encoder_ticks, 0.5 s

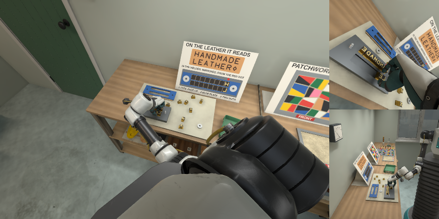R joints 11 -4 84 -40 -82 53, 443 -304 57, -16 -10 -98, 57 -82 -1, 14, tips 15 25 124, 15 64 126, 6 44 71, -10 40 63, -22 39 57. Torso joints 447. Base. Head -38 55. Camera 48 -48 739, 45 -36 -82, -62 -78 0
2169,2003,3007,1596,1117,2648,14,15,25,124,15,64,126,6,44,71,-10,40,63,-22,39,57,447,0,0,2048,1610,2671

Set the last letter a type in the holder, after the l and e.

2066,2150,3188,1785,1105,2597,15,14,25,124,15,69,126,6,44,74,-10,40,66,-21,39,59,447,0,0,2048,1610,2671
